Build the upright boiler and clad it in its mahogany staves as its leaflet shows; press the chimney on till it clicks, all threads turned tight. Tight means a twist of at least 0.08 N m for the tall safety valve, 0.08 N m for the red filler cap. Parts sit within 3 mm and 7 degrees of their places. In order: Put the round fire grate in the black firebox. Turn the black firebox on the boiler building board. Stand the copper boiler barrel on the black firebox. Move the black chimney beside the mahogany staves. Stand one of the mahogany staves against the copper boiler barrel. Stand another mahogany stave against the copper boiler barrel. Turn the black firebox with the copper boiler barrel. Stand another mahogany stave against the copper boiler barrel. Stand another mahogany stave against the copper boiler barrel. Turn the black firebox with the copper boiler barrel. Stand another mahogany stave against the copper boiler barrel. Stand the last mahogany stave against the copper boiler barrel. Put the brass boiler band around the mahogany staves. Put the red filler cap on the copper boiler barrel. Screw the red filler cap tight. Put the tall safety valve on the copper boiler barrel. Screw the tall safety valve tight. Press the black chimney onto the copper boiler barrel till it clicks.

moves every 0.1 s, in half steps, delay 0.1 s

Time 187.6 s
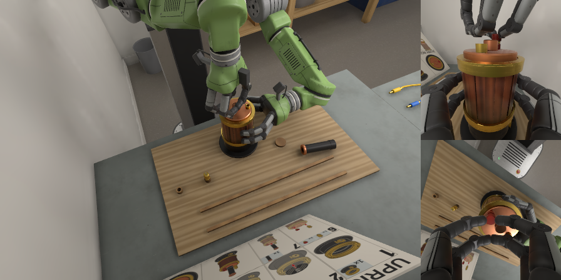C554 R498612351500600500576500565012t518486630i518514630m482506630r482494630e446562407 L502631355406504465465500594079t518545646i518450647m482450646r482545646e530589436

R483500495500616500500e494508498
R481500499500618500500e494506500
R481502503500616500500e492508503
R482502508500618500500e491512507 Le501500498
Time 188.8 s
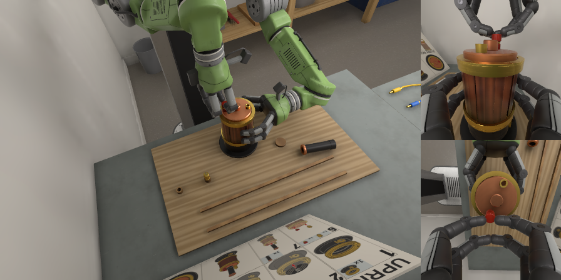C554 R490611353500600500540500408012t518486630i518513630m482506630r482494630e441566410 L502631355406504465465500594079t518545646i518450647m482450646r482545646e530589436

R499500502500500500500
hold
hold
hold
R499498502500500500500
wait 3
R499498502500500500500m500496498r500504498
Rm500497498r500503498
hold
hold
Rt500503499m500498498r500503498
Rt500501499i500499499m500500499r500500499
Rt500499500i500501500m500502500r500498500
Rm500502500r500497500
Rt500498500i500503500m500503500r500497500
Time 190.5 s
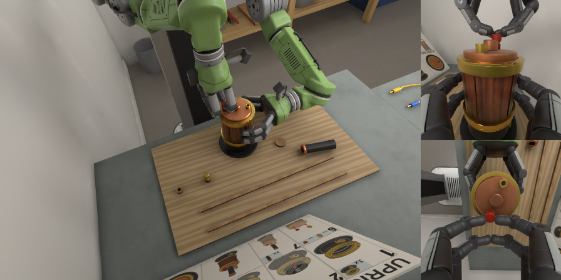C554 R490611353501600500539500408012t518485630i518513630m482507630r482492630e441566410 L502631355406504465465500594079t518545646i518450647m482450646r482545646e530589436

Rt500497500i500503500m500503500r500497500
Rt500494500i500506500m500509500r500491500
Rt500497500m500510501r500491501
Rt500499500i500502501
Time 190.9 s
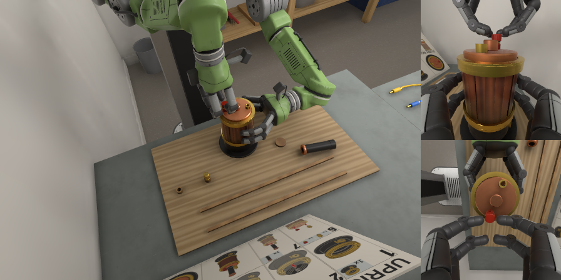C554 R491611353500600500539500408022t518480631i518519630m482515630r482485630e441566410 L502631355406504465465500594079t518545646i518450647m482450646r482545646e530589436

Rt500501500m500503500r500497501
R497500501500498500500i500499500
R500504500499488502500
R502508501499478502500
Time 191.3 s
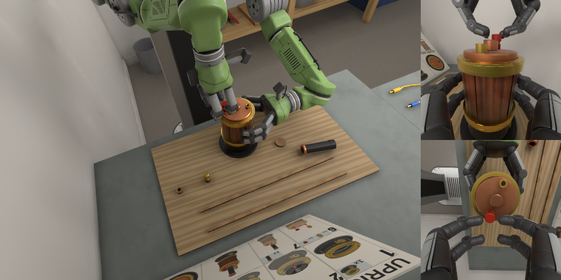C554 R490611353500600500540500408022t518481631i518519631m482518630r482482631e441566410 L502631355406504465465500594079t518545646i518450647m482450646r482545646e530589436

R503508499500472500500
R501506498500472500500
R501500498498482499500
R499500502
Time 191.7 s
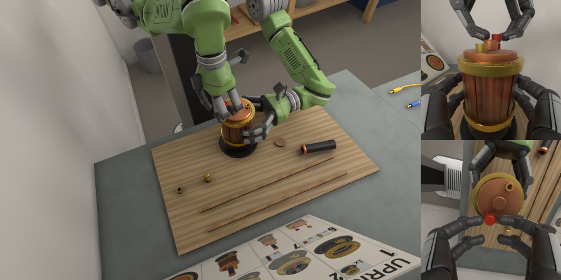C554 R491613352499600500556501417021t518481631i518519630m482518630r482482631e442567409 L502631355406504465465500594079t518545646i518450647m482450646r482545646e530589436

hold
R497500501500500500500
R497498501t500502500i500498500m500498500r500502500
R497498503500498500500t500505500i500495500m500495500r500505500
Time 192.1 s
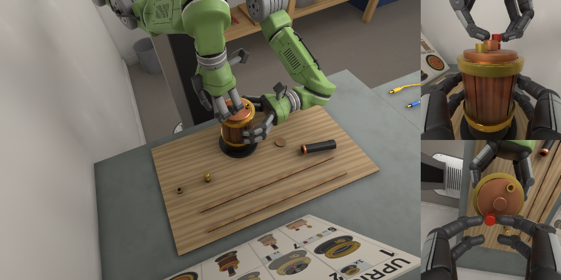C554 R491613352500600500557500418021t518481631i518519630m482518630r482482631e442568409 L502631355406504465465500594079t518545646i518450647m482450646r482545646e530589436

Rr500505500
R499498504501498498500t500504500i500495500m500495500r500505500
Rt500498500i500501500m500495500r500505500
Ri500500499r500505500
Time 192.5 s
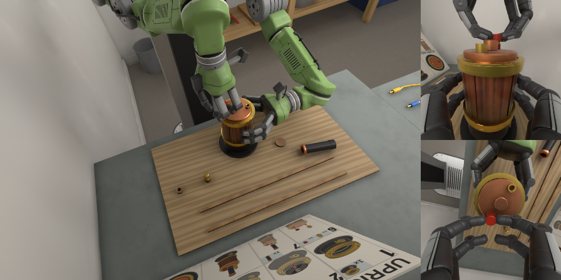C554 R491613352500600500558500419014t518485631i518515631m482512630r482488631e442568409 L502631355406504465465500594079t518545646i518450647m482450646r482545646e530589436

Ri500500499m500495500r500505499
Rm500495500r500505500
Rm500495500r500505500
Rt500504499i500496499m500498499r500503499
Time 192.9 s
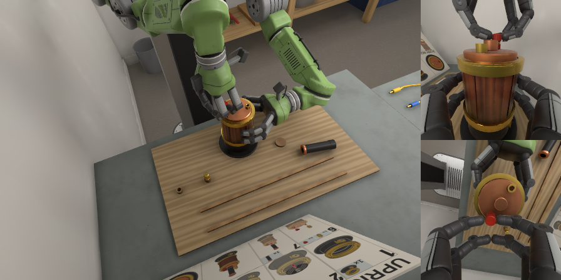C554 R491613352500600500558500419017t518483631i518516631m482507631r482493631e442568409 L502631355406504465465500594079t518545646i518450647m482450646r482545646e530589436

Rt500510496i500488494m500490493r500510493
Rt500514492i500480488m500483486r500517486
Rt500514490i500478485m500480484r500519484
Rt500515491i500477485m500479485r500521485
hold
R497498503500510500500r500520486
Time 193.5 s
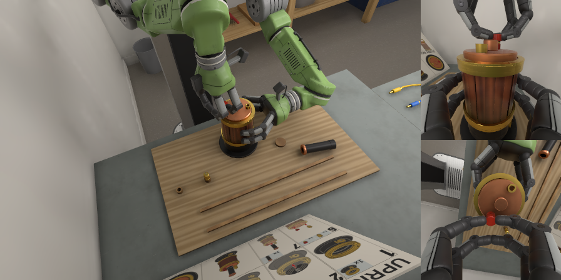C554 R491613352500600500558500419011t518487630i518514630m482505629r482495629e442568409 L502631355406504465465500594079t518545646i518450647m482450646r482545646e530589436

R496498505500524500500
R495498507500540500500
R494498509500550500500e499502504
R494498510500558500500e499504504
